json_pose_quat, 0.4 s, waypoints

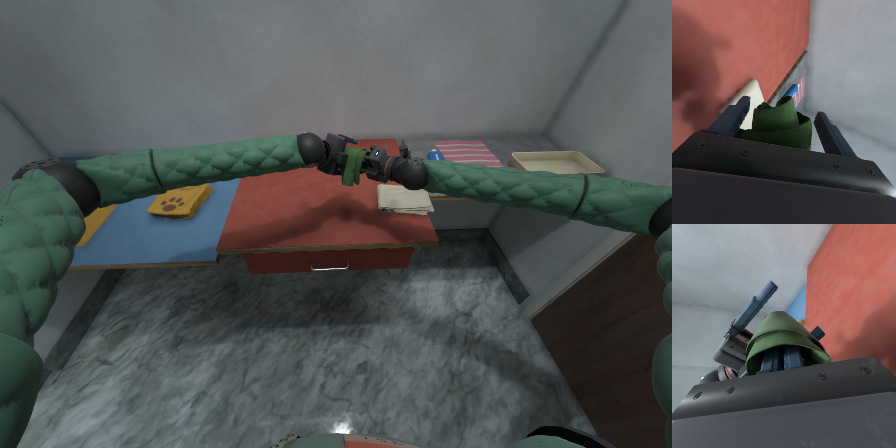R 852 -96 376, 65 74 -15, 24 -39 -89, 4. L 889 -86 359, 65 -57 -51, 38 -33 86, 90. Base. Head -3 45. Camera 148 -7 810, 70 -4 -72, -5 -100 0
{"right": {"position": [0.852, -0.096, 0.376], "rotation": [0.545, -0.750, 0.101, -0.361], "gripper": 0.004}, "left": {"position": [0.889, -0.086, 0.359], "rotation": [0.452, 0.791, 0.358, 0.206], "gripper": 0.090}, "base": [0.000, 0.000, 0.000], "head": [-0.054, 0.786]}

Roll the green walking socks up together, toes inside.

{"right": {"position": [0.852, -0.095, 0.376], "rotation": [0.546, -0.751, 0.102, -0.358], "gripper": 0.000}, "left": {"position": [0.890, -0.086, 0.359], "rotation": [0.455, 0.788, 0.357, 0.209], "gripper": 0.050}}
